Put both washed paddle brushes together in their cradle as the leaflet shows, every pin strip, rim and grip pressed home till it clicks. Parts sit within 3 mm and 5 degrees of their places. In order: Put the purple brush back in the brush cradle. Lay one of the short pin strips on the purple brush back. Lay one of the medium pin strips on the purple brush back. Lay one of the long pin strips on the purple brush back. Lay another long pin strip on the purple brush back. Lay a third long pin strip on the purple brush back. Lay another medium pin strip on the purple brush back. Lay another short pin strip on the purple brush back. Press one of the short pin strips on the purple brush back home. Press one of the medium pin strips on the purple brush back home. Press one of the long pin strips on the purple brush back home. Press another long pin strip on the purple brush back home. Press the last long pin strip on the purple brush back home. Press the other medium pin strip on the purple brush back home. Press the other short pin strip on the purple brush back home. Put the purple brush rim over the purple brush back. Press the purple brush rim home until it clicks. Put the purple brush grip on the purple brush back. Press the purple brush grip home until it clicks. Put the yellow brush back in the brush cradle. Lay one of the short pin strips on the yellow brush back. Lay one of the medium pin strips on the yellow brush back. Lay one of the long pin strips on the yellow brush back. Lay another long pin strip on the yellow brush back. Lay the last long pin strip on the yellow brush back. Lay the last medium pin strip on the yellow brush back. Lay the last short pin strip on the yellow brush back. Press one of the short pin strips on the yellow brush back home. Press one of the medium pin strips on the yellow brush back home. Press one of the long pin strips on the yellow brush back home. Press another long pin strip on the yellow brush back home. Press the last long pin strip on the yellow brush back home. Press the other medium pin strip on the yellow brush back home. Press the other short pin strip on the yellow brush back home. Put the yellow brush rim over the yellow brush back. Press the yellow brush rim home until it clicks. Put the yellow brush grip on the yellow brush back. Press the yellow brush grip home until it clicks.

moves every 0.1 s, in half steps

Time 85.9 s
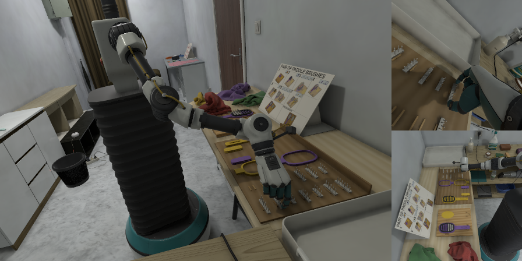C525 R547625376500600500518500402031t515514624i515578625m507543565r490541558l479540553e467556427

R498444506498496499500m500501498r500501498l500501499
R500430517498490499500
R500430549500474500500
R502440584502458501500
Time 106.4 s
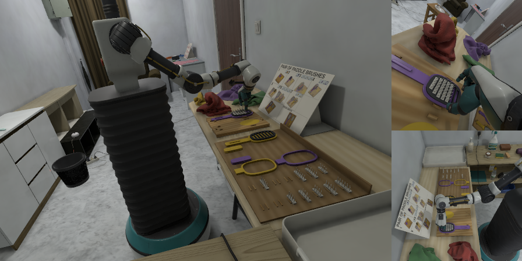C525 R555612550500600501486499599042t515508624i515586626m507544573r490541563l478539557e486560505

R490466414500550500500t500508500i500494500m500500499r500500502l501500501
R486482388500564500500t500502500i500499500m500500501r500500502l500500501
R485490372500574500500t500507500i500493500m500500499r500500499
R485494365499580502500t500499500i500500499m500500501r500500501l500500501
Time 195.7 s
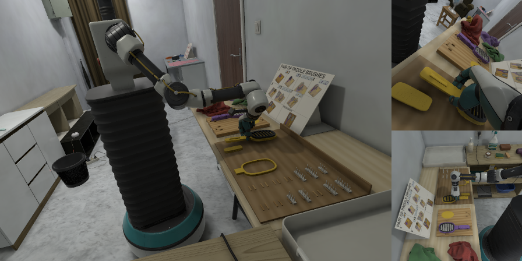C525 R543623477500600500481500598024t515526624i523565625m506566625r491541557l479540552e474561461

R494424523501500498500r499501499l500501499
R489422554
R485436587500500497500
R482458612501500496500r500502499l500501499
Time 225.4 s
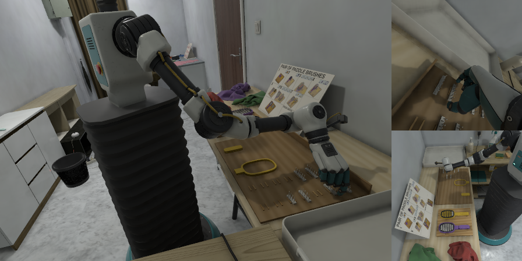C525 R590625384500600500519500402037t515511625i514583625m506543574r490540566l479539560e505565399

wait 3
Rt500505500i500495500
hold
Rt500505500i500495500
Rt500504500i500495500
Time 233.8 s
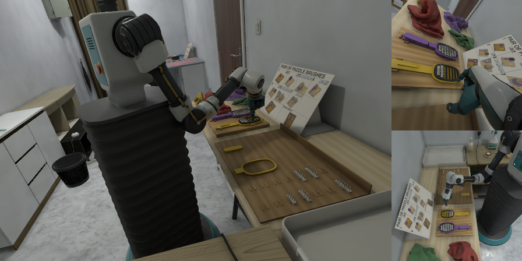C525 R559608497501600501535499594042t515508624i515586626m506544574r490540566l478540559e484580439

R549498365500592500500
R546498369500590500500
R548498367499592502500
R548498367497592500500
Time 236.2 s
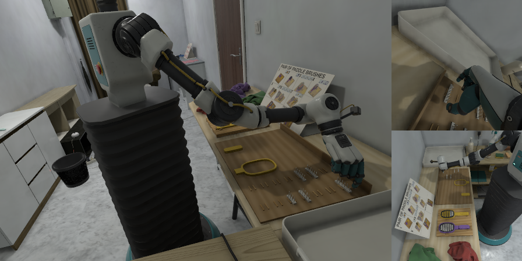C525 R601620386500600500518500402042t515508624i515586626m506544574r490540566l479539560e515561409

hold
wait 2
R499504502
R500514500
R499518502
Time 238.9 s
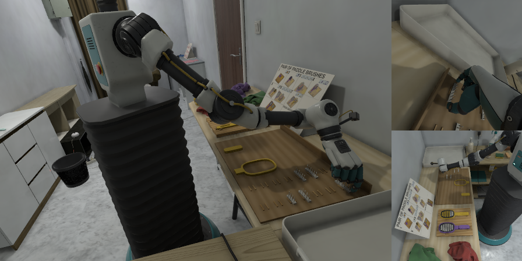C525 R601625386500600500519500402039t515510624i515584626m506544574r490540566l479539560e516561412

Rt500504500i500495500
Rt500503500
Rt500503500i500495500
Ri501497500
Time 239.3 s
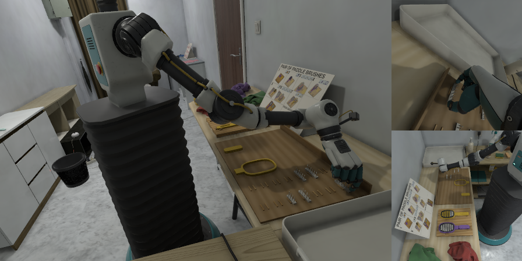C525 R601625386500600500519500402033t515513624i514580626m506544574r490540566l479539560e516561412

Rt501508499i501492499m500500498r500500498l500501498
Rt501514498i501487498m500500497r500500497l500500497
Ri501486498m500500497
Rt501516498i502485498m500500497r500500497l501500498
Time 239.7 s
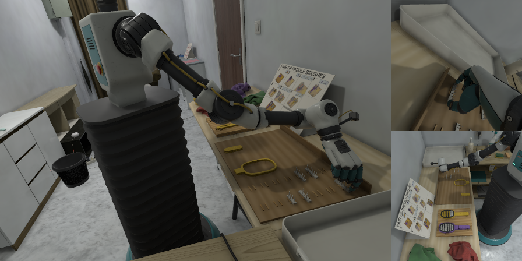C525 R601625386500600500519500402031t515515624i515579625m506544571r490540563l479539557e516561412

Rm500500497r500500497l501501498
Rm500500497l501501498
Rm500500497r500500497l500500498
hold
Rm500500497r500501497l500500498
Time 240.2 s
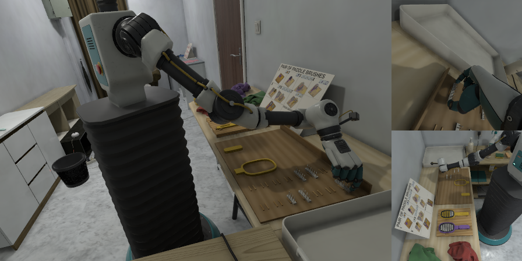C525 R601625386500600500519500402031t515515624i516579625m506544567r491540559l479540554e516561412

R497488500
R497474500m500500497l500501498
R495452504500498500500m500501498r499501498
R492432511500494500500
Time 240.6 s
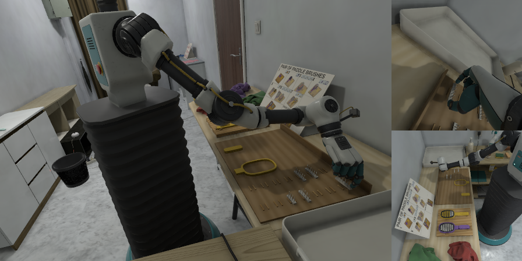C525 R601622386500600500519500402031t515515624i516579625m506544564r491541557l479540552e515561409

R487428532500480500500
R478440563500458500500r500502499l500501499
R465454591502440501500
R457470612502426501500
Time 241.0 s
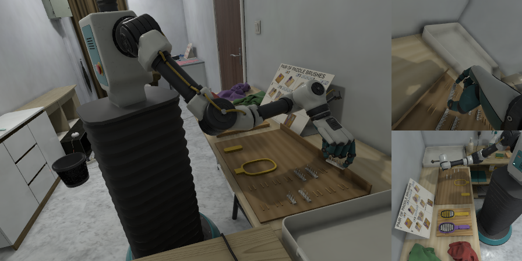C525 R597609398500600499544499410032t515515624i516579625m506545563r490543556l478542551e506565400

R453486629502416501500
R451496639500410500500
R452498640500408500500
R452498640502406501500
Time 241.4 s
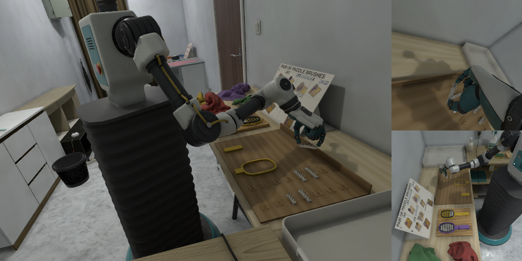C525 R587607424500600499588499452032t515515624i516579625m506545563r490543556l478542551e494572400

R453498639502408501500
R453498639502408501500
R454498641503408500500
R454498641503408500500t502515498i500485498
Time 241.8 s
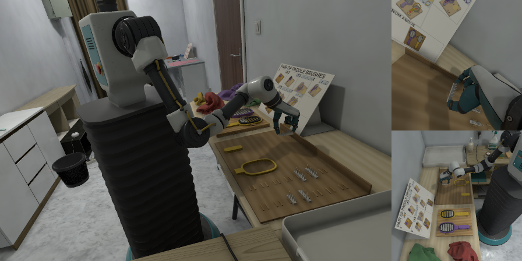C525 R579607449500600499600500507032t515515624i516579625m506545563r490543556l478542551e486579410

R453498639503408500500
R453498639501408498500
R454498641503408500500
R452498640502408501500
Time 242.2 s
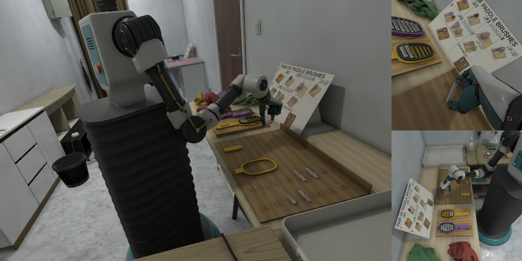C525 R569608477501600499575500566032t516515624i514578625m506545563r490543556l478542551e484581427

R453498639502408501500
R455498637502410501500
R456500631502416501500
R460506612502426501500
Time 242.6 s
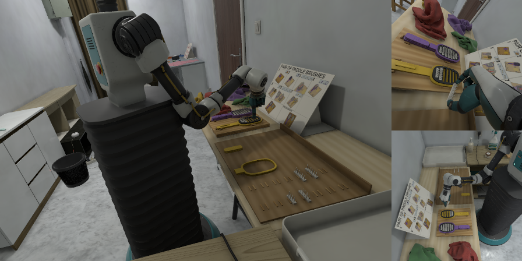C525 R559608507500600500515500599032t516515624i514578625m506545563r490543556l478542551e489576448

R468514587503442500500
R477522557503462500500
R486526534500478500500t500515498i503485498
R492522514500490500500
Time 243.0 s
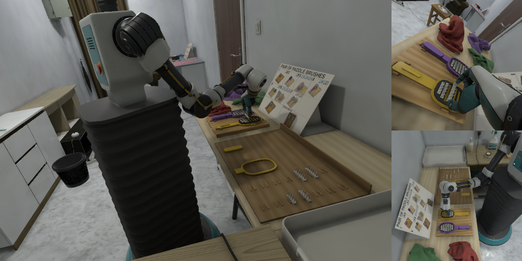C525 R554612520500600500485500599032t516515624i514578625m506545563r490543556l478542551e492571459

R497514505
hold
hold
hold
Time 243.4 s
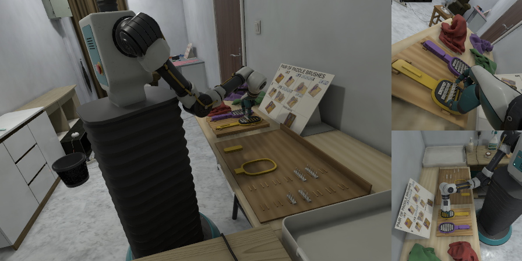C525 R554615521500600500482500598032t515515624i516579626m506545563r490543556l478542551e493571459

R497502500
R497506500500498497500
R497506500
R497504500
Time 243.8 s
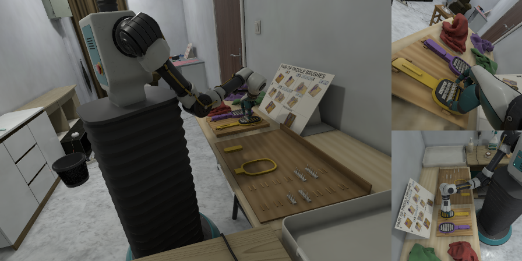C525 R554617521501600500481500598032t515515624i516579626m506545563r490543556l478542551e492571459

R497504500
R497504500
R500504500
R500506500
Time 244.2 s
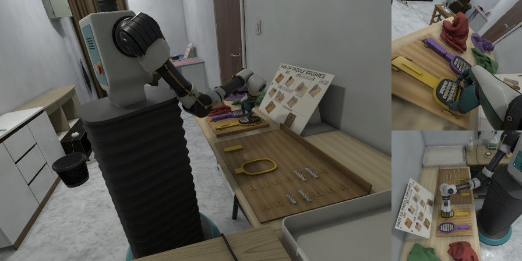C525 R554618521501600500481500598032t515515624i516579626m506545563r490543556l478542551e492571459

hold
hold
hold
R497498500t500511499i500488499
Rt500504500i500496500
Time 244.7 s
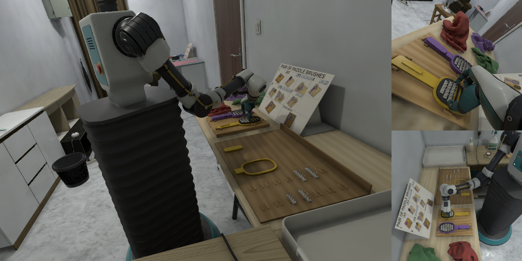C525 R554619521501600500481500598032t515515624i516579626m506545563r490543556l478542551e492571459

Rt500499500i500501500
R497498500t500497500i501503500
Rt500495500i500505500
Rt500494500i500506500m500499505r500498504l500499504
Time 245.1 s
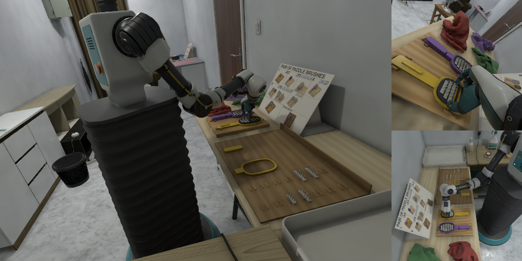C525 R554619521501600500481500598037t515512624i516582626m506545563r490543556l478542551e492571459

Rt500496500i500504500m500500506l500499503
Ri500501500m500500506r500498507l501498505
R497488500m500500506r500500504l500500503
R497476500m500499505r500500504l500500503
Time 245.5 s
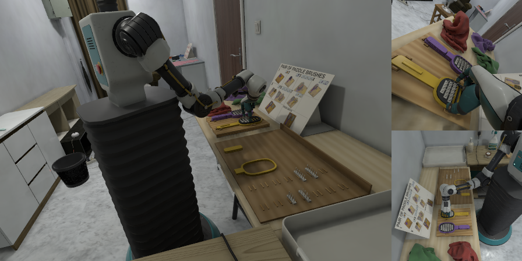C525 R554619521501600500481500598042t515508624i516586626m506544569r490541561l478540555e492571459

R499460492t500501500l500500503
R501448478r500500502l500500502
R507450449t500499500i500501500m500500501r500500502
R513464416t500499500l501499501
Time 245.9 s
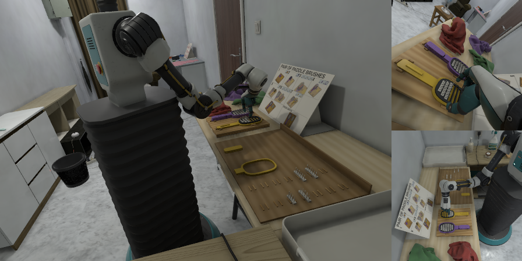C525 R554611518501600500481500598041t515508624i516585626m506543574r490541564l478540558e493572456

R518480388r500499501l501499501
R520490375
R522494369
R522496369
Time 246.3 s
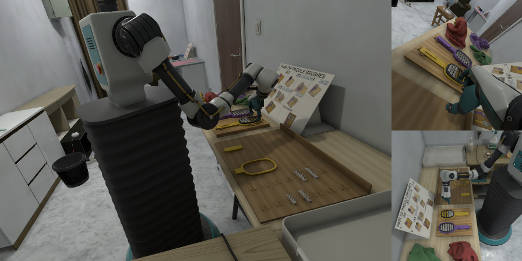C525 R559608495501600500481500598042t515507624i516586626m506543574r490540566l479539559e498575433

R522498369
R521498370
R521496370
R522496369
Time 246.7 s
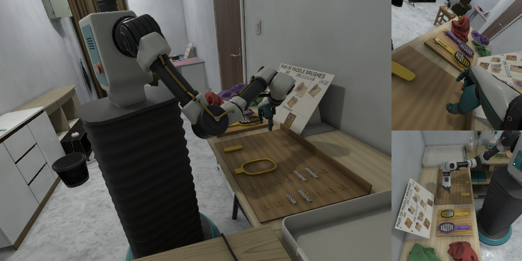C525 R564608468501600500481500598042t515507624i516586626m506543574r490540566l479539559e503568403

R522498369
R522498369499502502500
R522496371
R524496370
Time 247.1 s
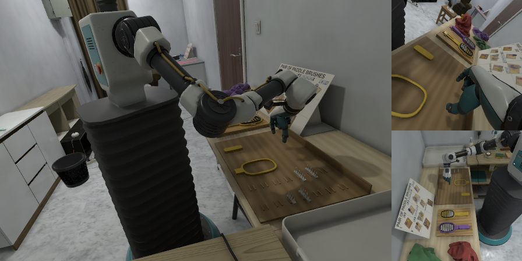C525 R569608437501600500482500598042t515507624i516586626m506543574r490540566l479539559e506551379

R522502371
R519508376
R516520391
R514532414
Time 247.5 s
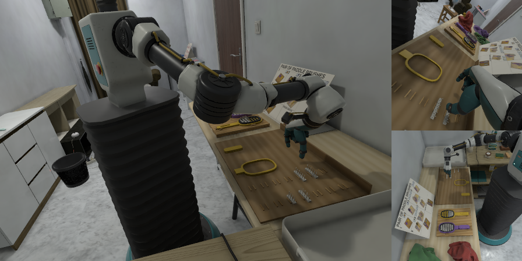C525 R574610412501600500482500598042t515507624i516586626m506543574r490540566l479539559e508538370

R509542445
R503542475
R499534494
R497522500
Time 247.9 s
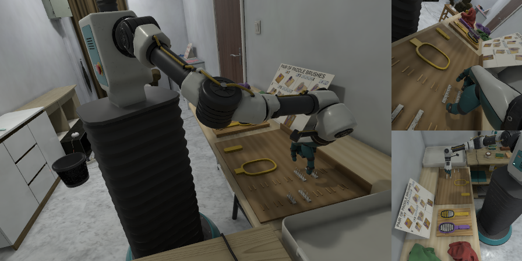C525 R576619404500600500482500598042t515507624i516586626m506543574r490540566l479539559e508544375

R497510500
hold
hold
hold
R494506501
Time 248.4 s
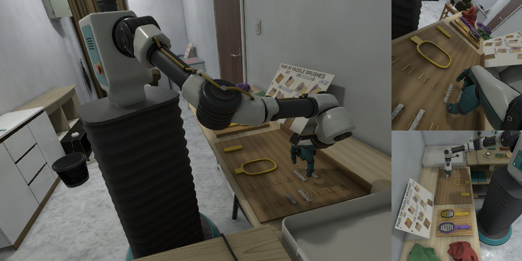C525 R576620404500600500482500598042t515507624i516586626m506543574r490540566l479539559e508545376

R492514501500498500500
R492520501
R496518502
R497512500
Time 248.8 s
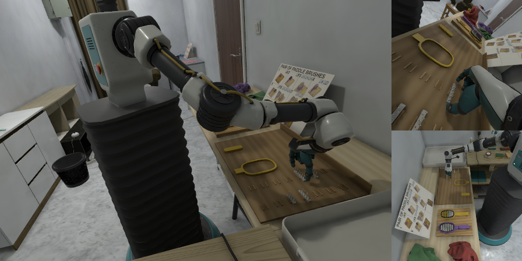C525 R575624404500600500481500598042t515507624i516586626m506543574r490540566l479539559e508548379

hold
hold
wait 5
R498496503t500505500i500497500
hold
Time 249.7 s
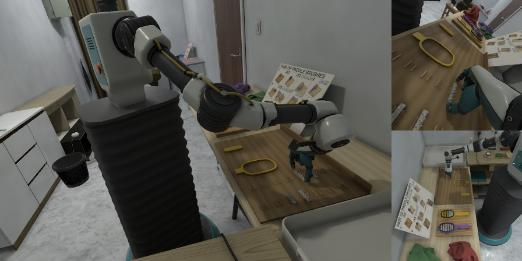C525 R575625404500600500481500598041t515508624i516586626m506543574r490540566l479539559e508549379

Ri500497500
Rt500504500i500496500
hold
R499496502t500503500i499496500
Rt500503500i499495500
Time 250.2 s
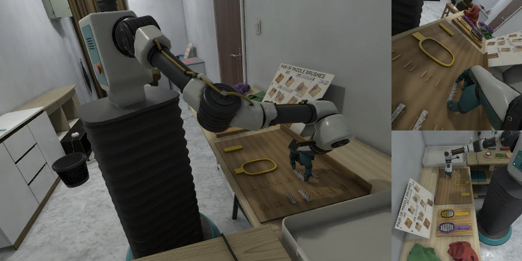C525 R575625404500600500481500598033t515514624i515581626m506543574r490540566l479539559e508549379

Ri500497500
Rt500508499i501492499m500500497r500500498l500500498
Rt501514498i502487498r500500497
Rt501514498m500500497l501500497
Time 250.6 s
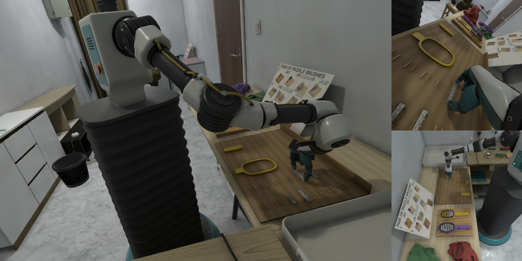C525 R575625404500600500481500598031t515515624i515579626m506543572r490540564l479539558e508549379

Rt501516498i501485498m500500497r500500497
Rm500500497r500500497l501501498
Rm500500497l500500498
Rm500500497r500500497l500500498
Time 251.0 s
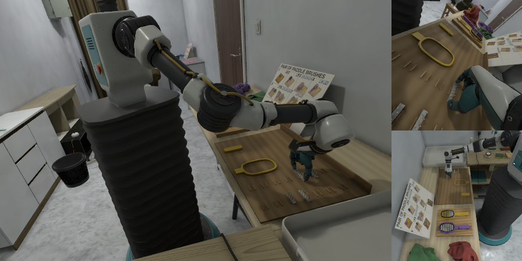C525 R575625404500600500481500598031t515515624i515579625m506543569r490540561l479540555e508549379

hold
R497490500m500500497r500501497l500501498
R496476502
R497454505m500500497l500501498
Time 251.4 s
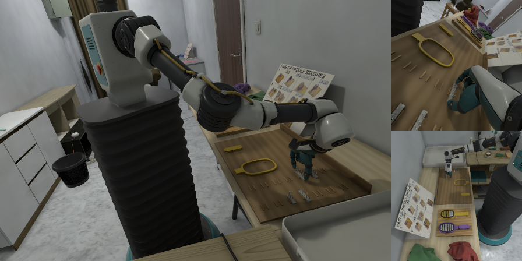C525 R575624404500600500481500598031t515515624i515579625m506544565r490541558l479540553e508547378

R497436510m500501498r499501498
R494430533
R488434570
R482452605t500515498m500501499r500502499l500501499
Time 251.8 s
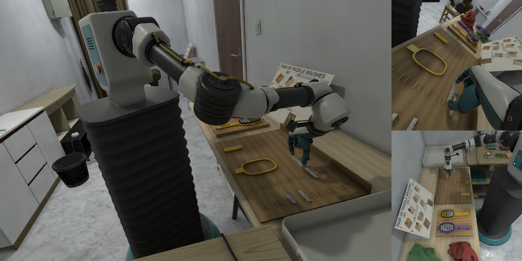C525 R574611411501600500481501598031t515515624i515579625m506544563r490542556l478541551e507539371

R480470625
R480486633
R480494635
R480498635
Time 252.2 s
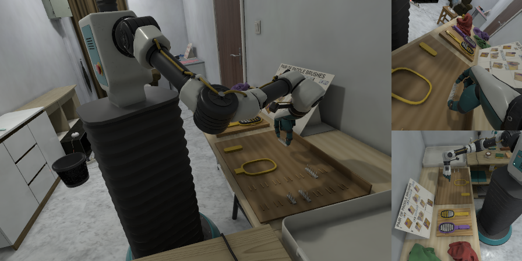C525 R570608437500600500481500598032t514515624i515579625m506545562r490543556l478542551e506551380

R479498634
R480496635
R480496635
R480498633
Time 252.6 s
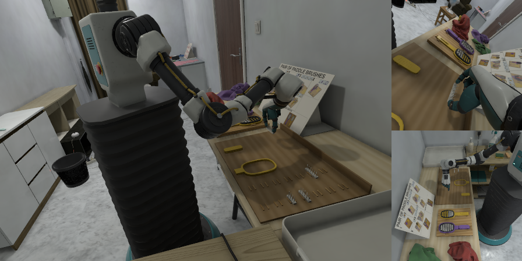C525 R566608461500600500481500598032t514515624i515579625m506545562r490543556l478542551e504568404

R479498634
R479496634
R479496634
R478498631
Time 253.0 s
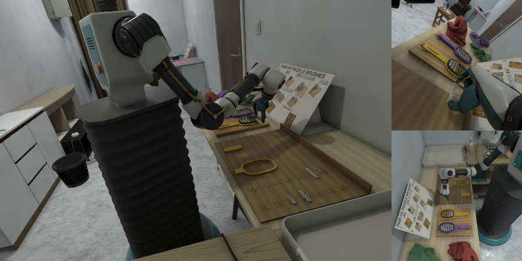C525 R562608492500600500481500598032t514515624i515579625m506545562r490543556l478542551e500574434

R479500627
R481504614
R483510596
R486518571
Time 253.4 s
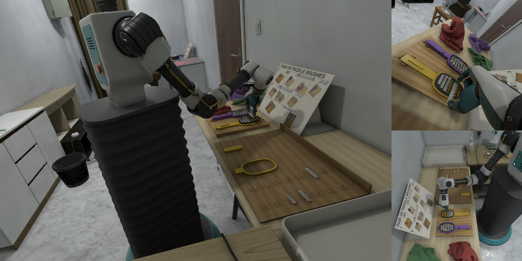C525 R558609513500600500481500598032t514515624i515579625m506545562r490543556l478542551e497570456

R490524545
R494524523
R497518508
R498510503
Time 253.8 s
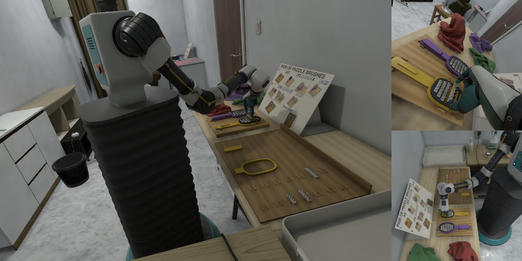C525 R557615522500600500481500598032t514515624i515579625m506545562r490543556l478542551e496569460

hold
R497498500
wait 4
R498498499
hold
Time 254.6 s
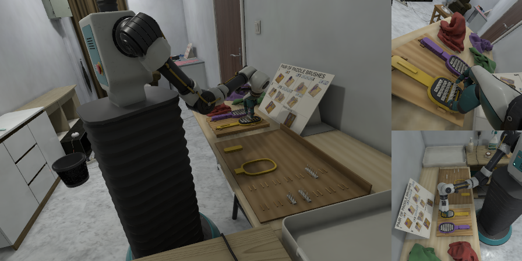C525 R557615522500600500481500598032t514515624i515579625m506545562r490543556l478542551e496569460

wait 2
R496500499
R496504499
R496506499500502500500
R497504500
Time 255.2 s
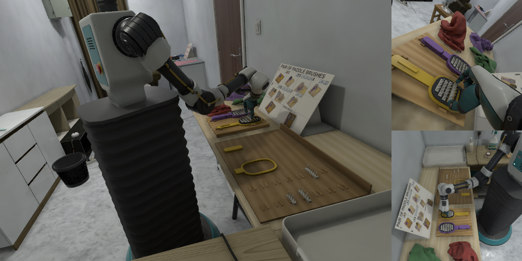C525 R557617522500600500481500598032t514515624i515579625m506545562r490543556l478542551e496569460

R497504500
R497504500
R497506500
R497506500
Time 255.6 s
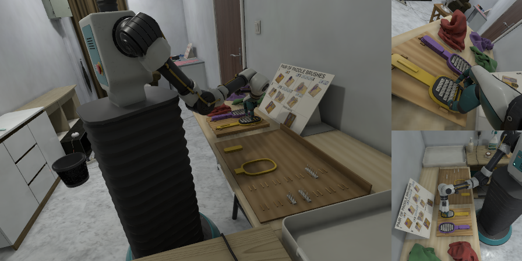C525 R557618522500600500482500598032t514515624i515579625m506545562r490543556l478542551e495569460

hold
hold
hold
R498498499t501508499i501492499
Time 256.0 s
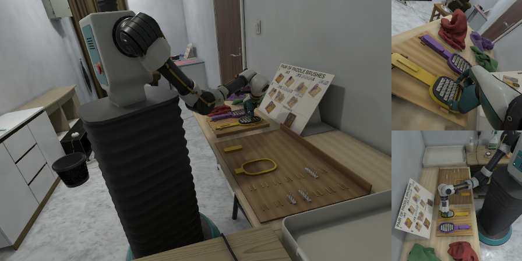C525 R557619522500600500482500598032t514515624i515579625m506545562r490543556l478542551e495569460

R497500500t500499500i500499500
R497500500t500498500i500502500
Rt500496500i500504500
Rt500494500i500506500m500499503r500499502l500499501
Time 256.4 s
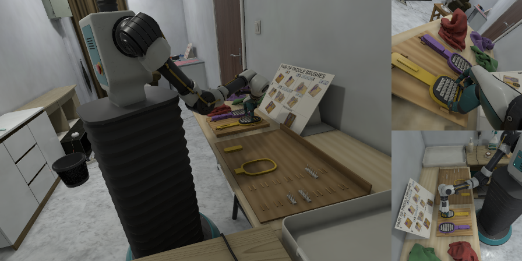C525 R557619522500600500482500598036t514513624i515582625m506545562r490543556l478542551e496569460

Rt501495500m500499506r500496503l501498505
Ri500502500m500500507r500499505l500499504
R497488500t501499500m500500506r500499504l501498504
R497474500m500500505r500500506l501499504
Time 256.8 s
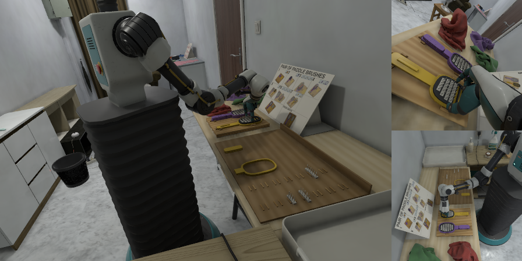C525 R557619522500600500482500598042t515508624i515586625m506544570r490541560l478540555e495569460

R500460493m500499504l501499504
R503448478m500499503r500500504
R509450450t500499500
R518464415l500500501
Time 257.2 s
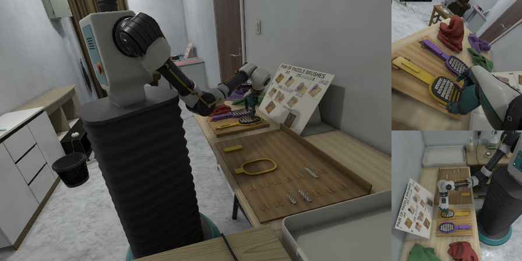C525 R558610517501600500482500598042t515508624i515586625m506543574r490540565l479539559e496570457

R524480390
R528490373
R530494372
R530498372
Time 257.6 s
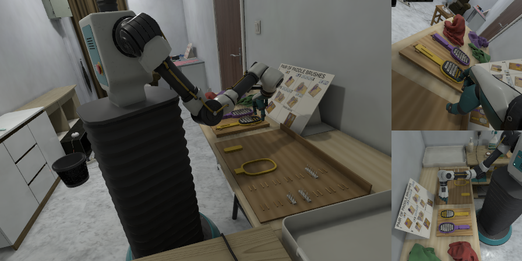C525 R564608492501600500482500598042t515507624i515586625m506543574r490540566l479539560e502573435

R530498372i500501500
R528496370
R528496370
R527496372
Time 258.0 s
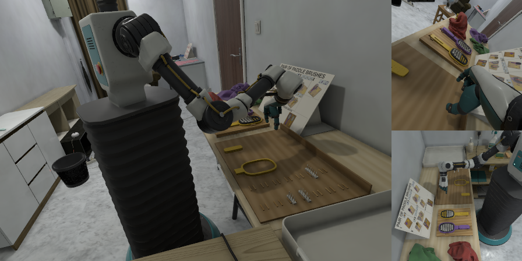C525 R571608465500600500482500598043t515507624i515587625m506543574r490540566l479539560e507567408

R530498372
R531496370
R528496370
R529496369
